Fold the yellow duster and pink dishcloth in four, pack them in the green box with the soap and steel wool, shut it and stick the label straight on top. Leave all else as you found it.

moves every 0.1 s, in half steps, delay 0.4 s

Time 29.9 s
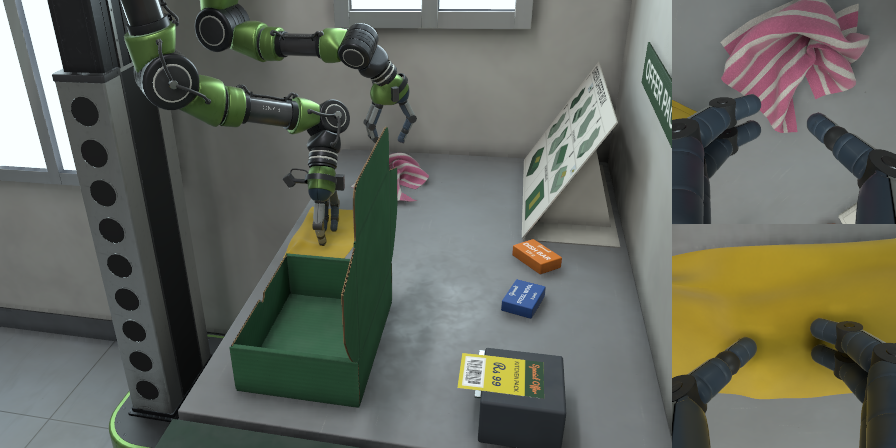C527 R487672578500600500521500598038t500472645i512526646m488527646e420580562 L526643637500600500596500527036t500527645i512474647m488474646e430581667

Rt500505500i500496500m500496500
Rt500504500i500496500m500496500
Rt500504500i500496500m500496500
Rt500504500i500496500m500496500
Rt500504500i500496500m500496500
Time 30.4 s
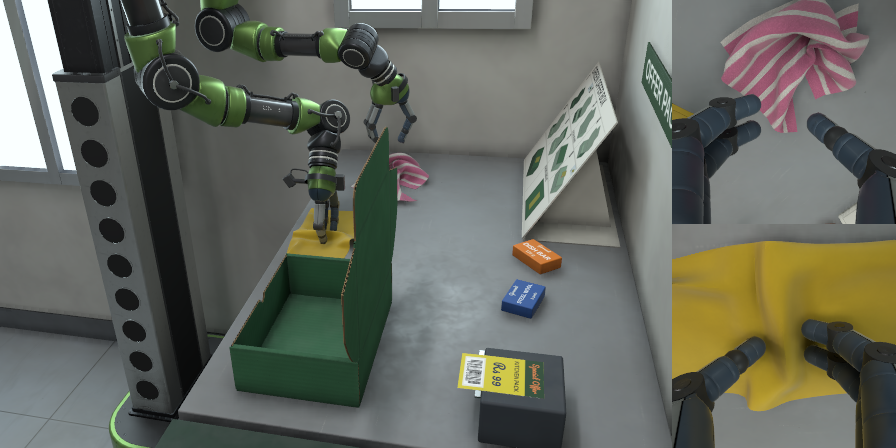C527 R487672578500600500521500598027t500478645i512521646m488522646e420580562 L526643637500600500596500527036t500527645i512474647m488474646e430581667

Rt500504501i500496501m500496501
Rt500504501i500496501m500496501
R496504500t500504500i500496500m500496500
Rt500505500i500495500m500495500
R496504500t500506500i500494500m500494500
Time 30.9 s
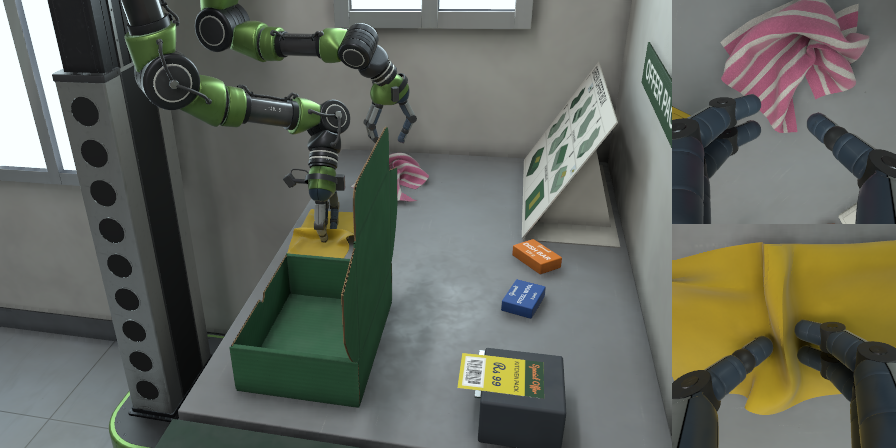C527 R487672578500600500521500598015t500484645i512516647m488516647e420580562 L526643637500600500596500527036t500527645i512474647m488474646e430581667

hold
Rt500505500i500495500m500495500
Rt500505500i500494500m500494500
Rt500506500i500494500m500494500
Rt500501499i500493499m500493499
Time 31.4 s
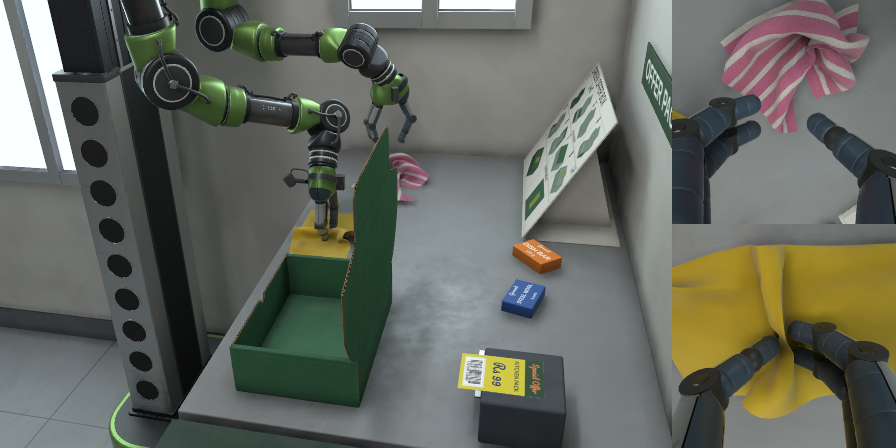C527 R487672578500600500521500598003t500490646i512510647m488510647e420580562 L526643637500600500596500527036t500527645i512474647m488474646e430581667

Rt500503499i500496499m500496499
R495504498t500513494i500489495m500489495
Rt500522489i500484492m500483492
R497504497t500528484i500479489m500479489
hold
hold
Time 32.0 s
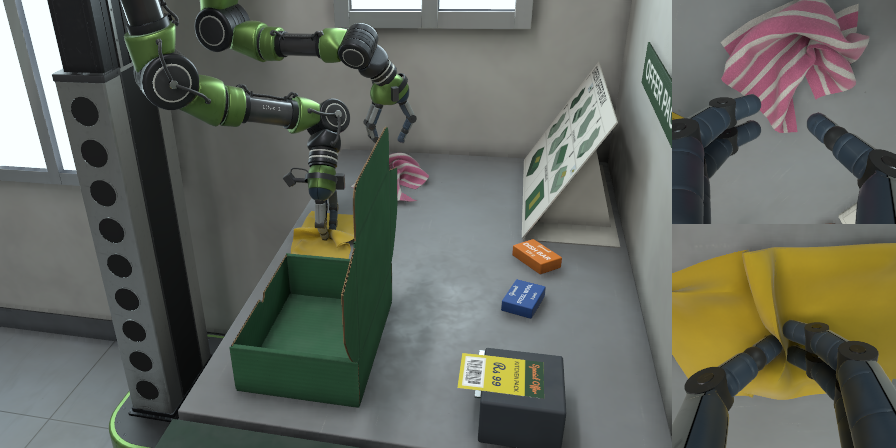C527 R487671579500600500521500598000t500490646i512507648m488507648e420580562 L526643637500600500596500527036t500527645i512474647m488474646e430581667

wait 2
R498480494500498500500
R500456489500496500500
R501420482500492500500t500526485
R503394477500490500500
R504378474500488500500
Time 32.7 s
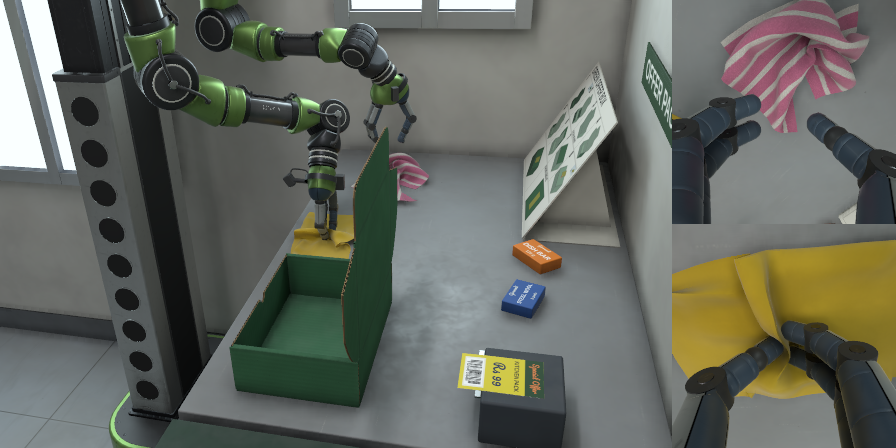C527 R487671578500600500521500598000t500492646i512506647m488507647e419580562 L526643637500600500596500527036t500527645i512474647m488474646e430581667

R505370472500488500500
R510372461500490500500
R513378449500492500500
R521398426498500501500
R525418405498508501500
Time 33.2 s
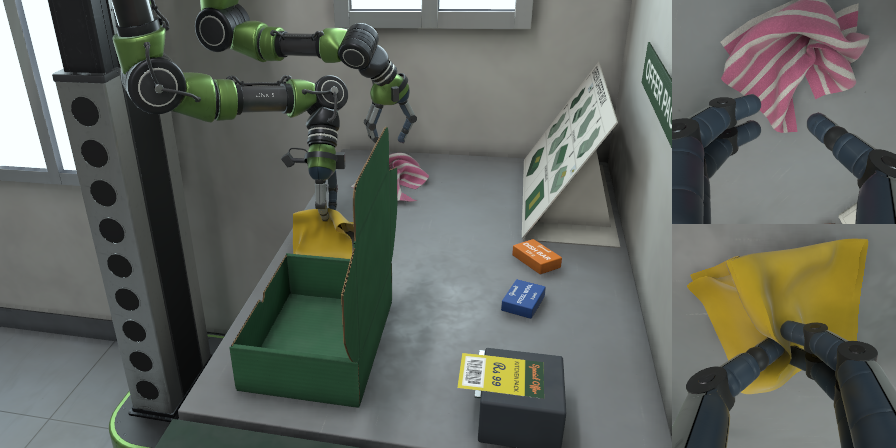C527 R488651574500600500514499599000t500493646i512506647m488507647e412581558 L526643637500600500596500527036t500527645i512474647m488474646e430581667

R529438388498514501500
R529448379498516501500
R528456375498518501500
R522466371498516501500
R508482369
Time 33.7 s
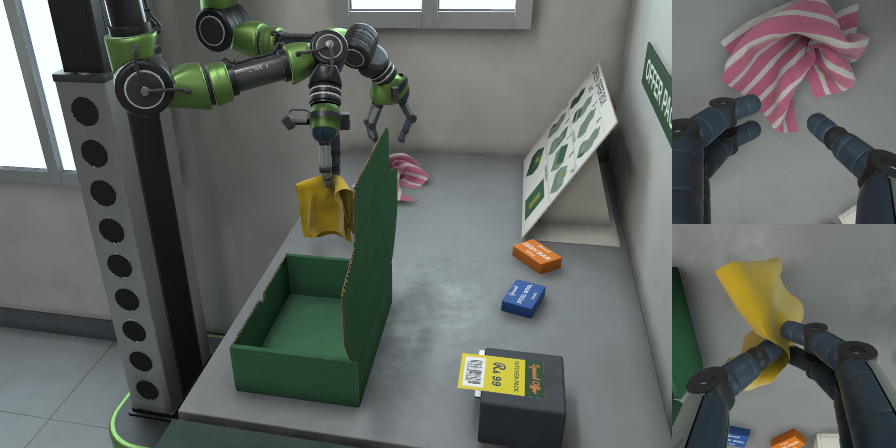C527 R492632561500600501514499599000t500493646i512506647m488507647e411581558 L526643637500600500596500527036t500527645i512474647m488474646e430581667

R494498368
R482518369
R475534374
R475564393499500498500
R478590416501500497500
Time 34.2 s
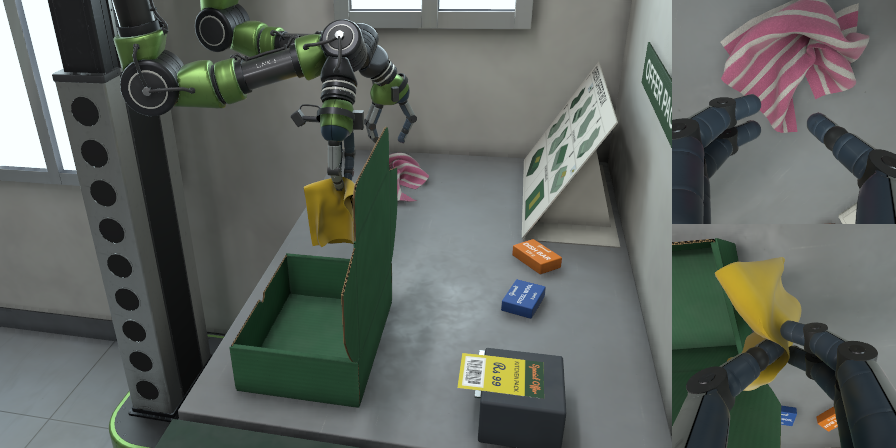C527 R497625532499600501524499597000t500493646i512506647m488507647e416581557 L526643637500600500596500527036t500527645i512474647m488474646e430581667

R482608432506500498500
R483614433507500497500
R479608424511500495500
R476600412515500494500
R473590401517502493500
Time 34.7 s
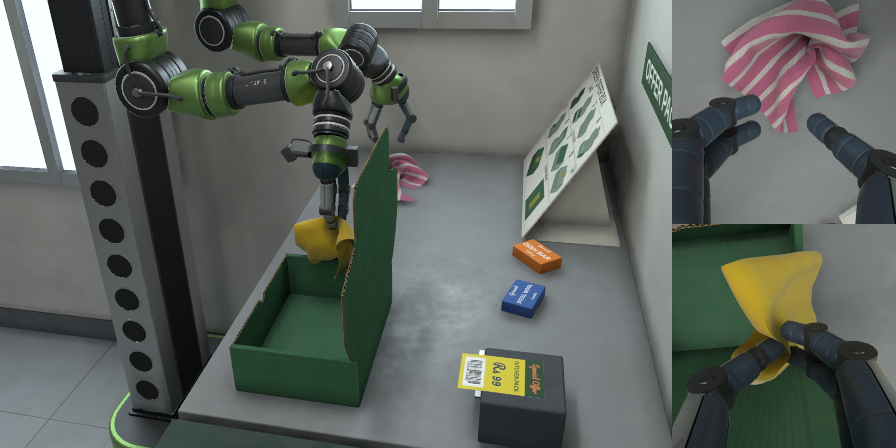C527 R493638511500600502524498597000t500493646i512506647m488507647e415581555 L526643637500600500596500527036t500527645i512474647m488474646e430581667

R471584395519502494500
R470578393523500493500
R471568395525500492500
R475554411521500493500
R479538431517500495500
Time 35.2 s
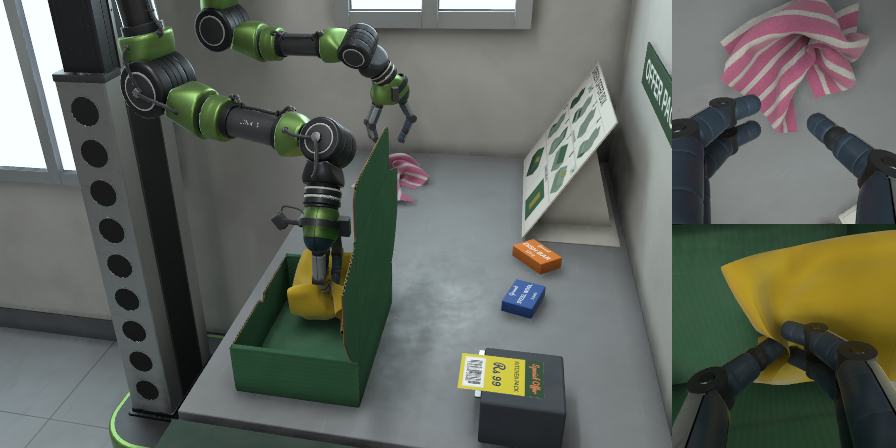C527 R488658493503599514524486596000t500493646i512506647m488507647e421580549 L526643637500600500596500527036t500527645i512474647m488474646e430581667

R487520460
R492508482
hold
hold
hold
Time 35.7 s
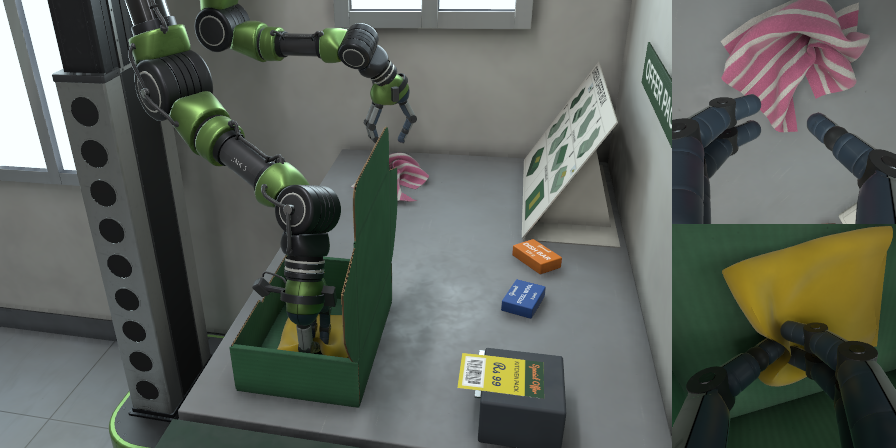C527 R484670476507596529523471593000t500493646i512506647m488507647e430576534 L526643637500600500596500527036t500527645i512474647m488474646e430581667

hold
hold
hold
hold
R498498496497500499500t500524486 L499502498499498503500
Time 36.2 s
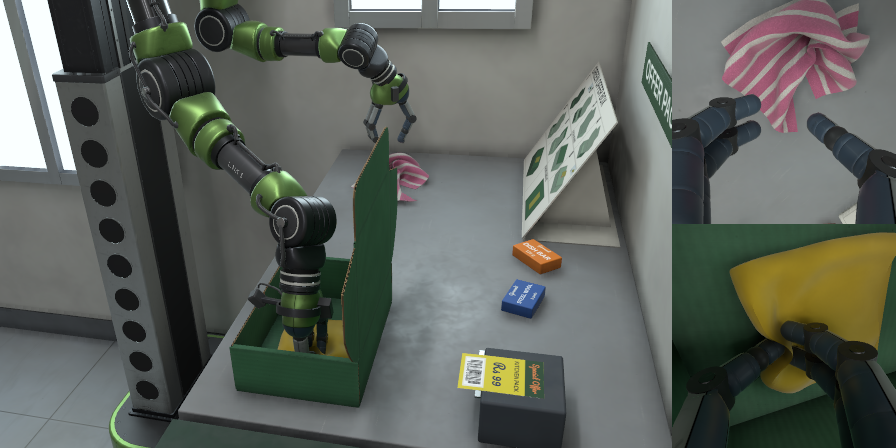C527 R484670475507596529523471593000t500493646i512506647m488507647e431575534 L526643637500600500596500527036t500527645i512474647m488474646e430581667

R499498492494500500500t500516491i500488493m500488493 L500506496499496503500
R497496488492500501500t500499497i500503497m500503497 L502510490497494503500
R496492486492500501500t500487500i500513499m500513499 L503512486497492503500
R497484488490500502500t500484501i500515500m500514500 L506512482495492504500
R497474493488500503500t500485501i500513501m500513501 L504514479495490504500
R499450503483500505500t500494501i500506501m500506501 L505518476494488507500
R499424513478500505500t500498500m500501500 L506520474494486507500
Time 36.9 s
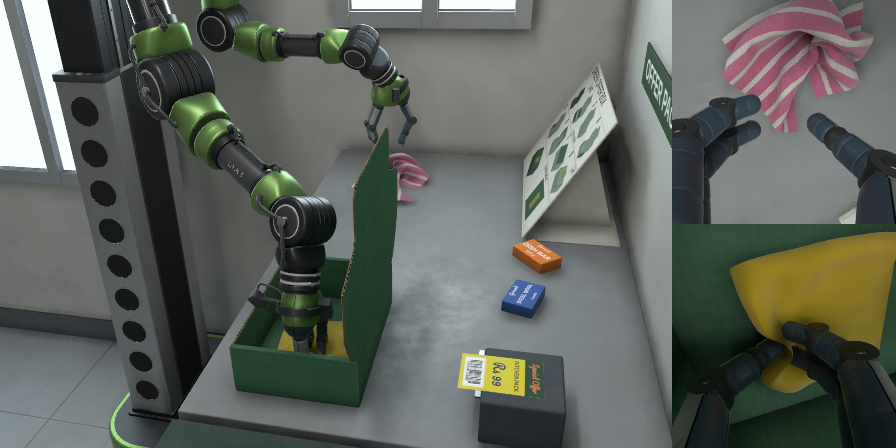C527 R483670474506596526523473594000t500492644i512508646m488509646e431575534 L526644636499600499596502529036t500527645i512474647m488474646e432581666

R502400532474500506500 L509522470493484509500
R503388549474500506500t500501500 L508524468493482509500
R504388566476494506500i500499500 L509522464495480509500
R503398579480484504500 L509522464495480509500
R500422593486464504500 L508522462495480509500
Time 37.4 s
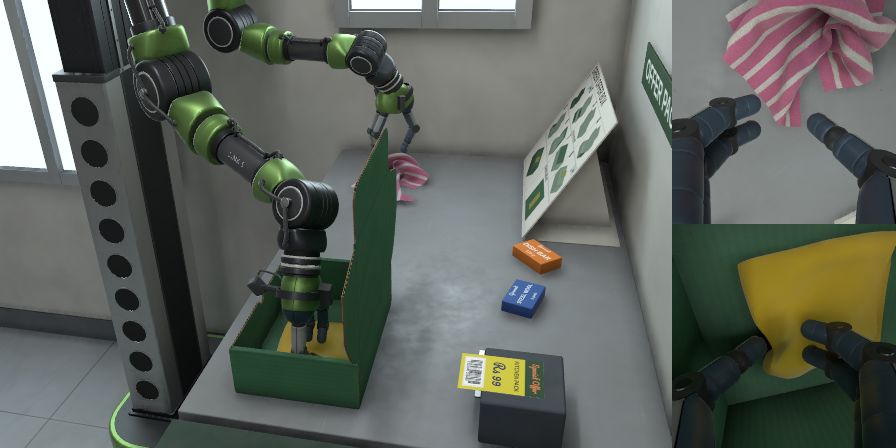C527 R483659474504599513524486596027t500477645i512522647m488521646e426578541 L528649630494600495592507538036t500527645i512474647m488474646e438581664

R496446604494444500500 L506520463495480509500
R493464613498428501500 L505518465497480508500
R493472618500422500500 L506514467499480507500
R493474618502420499500 L505512472499482507500
R493476618502420499500 L504510474499484507500
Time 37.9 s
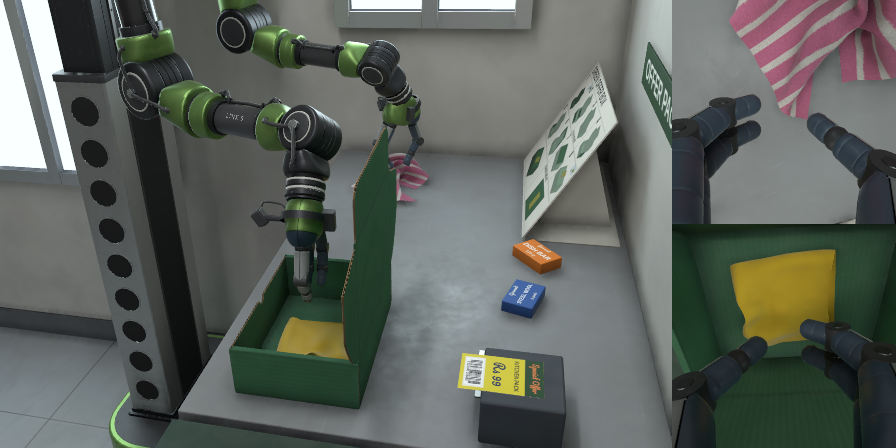C527 R484640489500600500508500600026t500478646i512521647m488521646e413581555 L530654622488599490585515550036t500527645i512474647m488474646e446580659

R493476613502422499500 L503508477498486505500
R494478609502426499500 L503506481500488504500
R494482589502440499500 L502504484499490503500
R495486570502454499500 L502504488
R496492541502472499500
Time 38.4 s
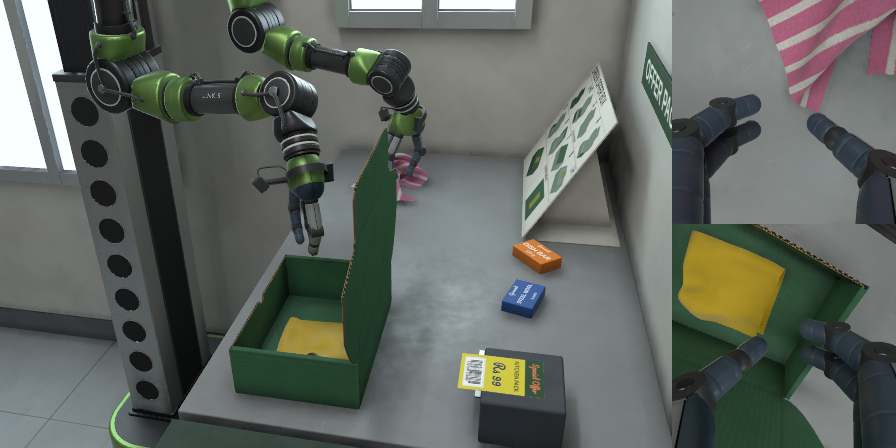C527 R483635511500600499459500591026t500478646i512521647m488521646e396580563 L531656617485598488578519560036t500527645i512474647m488474646e453579655

L501500497500498500500
hold
hold
hold
L496518502
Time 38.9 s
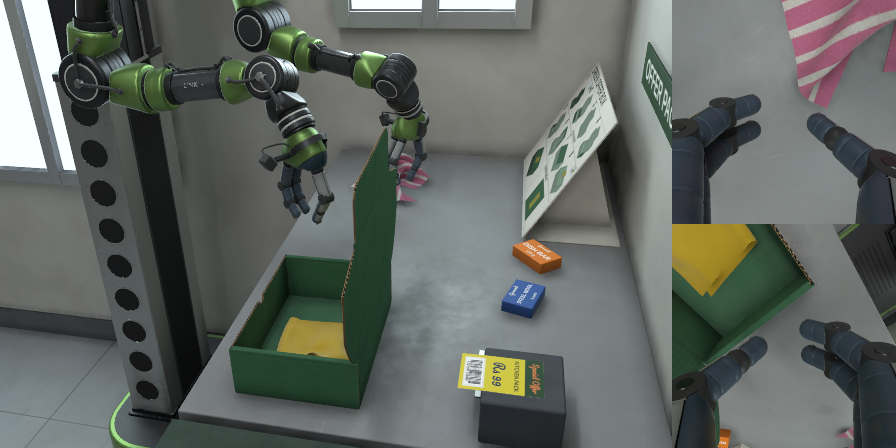C527 R482632526500600499429500571026t500478646i512521647m488521646e387578564 L531657614484598486574521564036t500527645i512474647m488474646e455579653

L496538502
L494554502
L497558503
L499554503
L498546501
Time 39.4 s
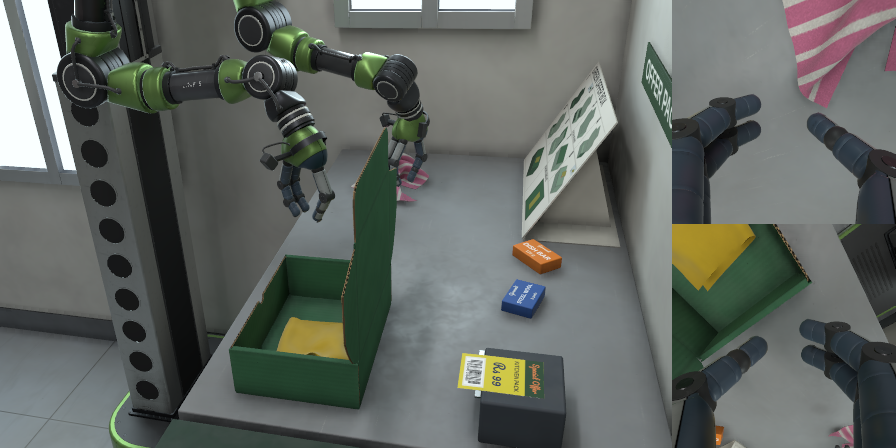C527 R482632526500600500429500570026t500478646i512521647m488521646e387578564 L531660614484598487574521564036t500527645i512474647m488474646e456578653

L498530501
hold
hold
L498502501
hold
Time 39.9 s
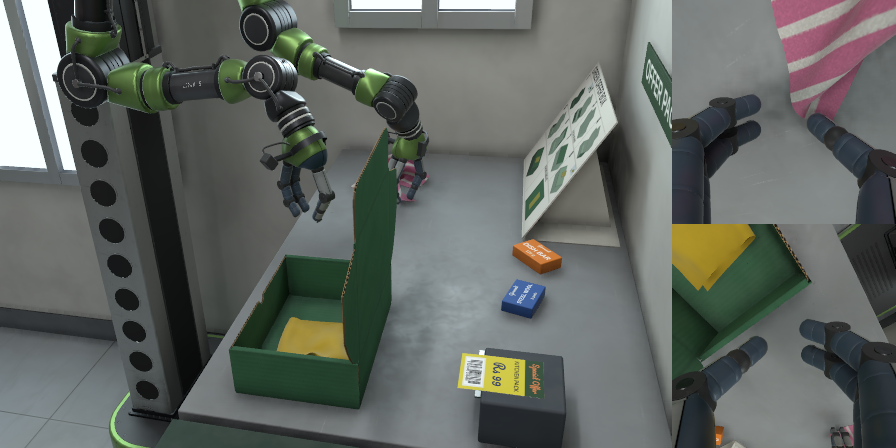C527 R483632526500600500429500570026t500478646i512521647m488521646e387578564 L531671614484598487574521564036t500527645i512474647m488474646e459577651

hold
Lt500501501
hold
L495502489500506500500t500502501
L493502468500512500500
L488502440501522502500
L479502413499530503500
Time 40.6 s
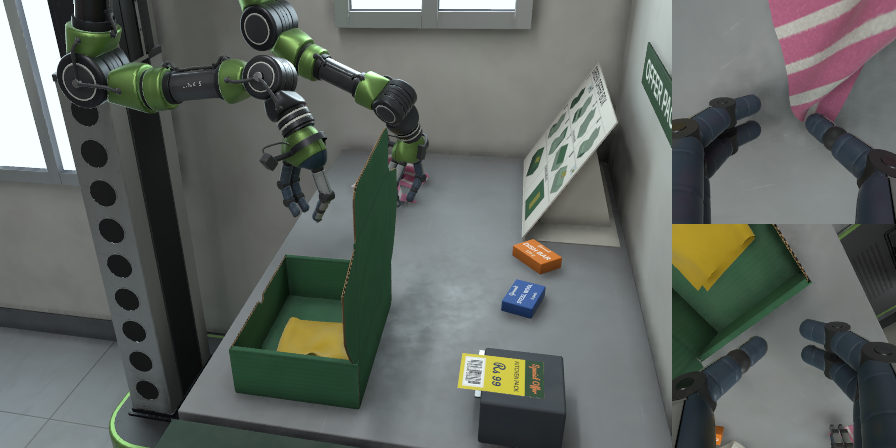C527 R482632526500600500429500570026t500478646i512521647m488521646e387578564 L531671614485598487574520564035t500526645i512474647m488474646e459577651

L464502400499536503500t500502501
L448502398498540501500
L428502407498540501500t500502501
L411502418498540501500
L398502432498538501500t500502500
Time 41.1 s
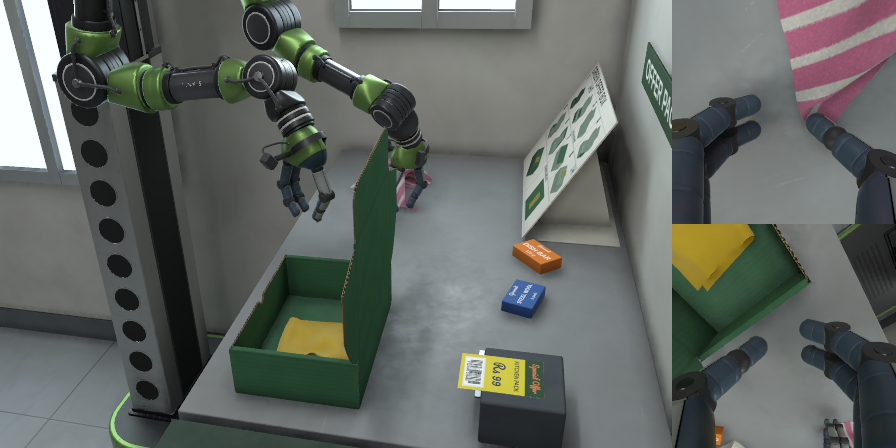C527 R482632526500600500429500570026t500478646i512521647m488521646e387578564 L529671602483598490583520552036t500527645i512474647m488474646e462576646

L389502447499536503500
R499498503 L385502459499532503500t500501500
L383502469499530503500
L390502477499526503500t500499500
L407502485499522503500
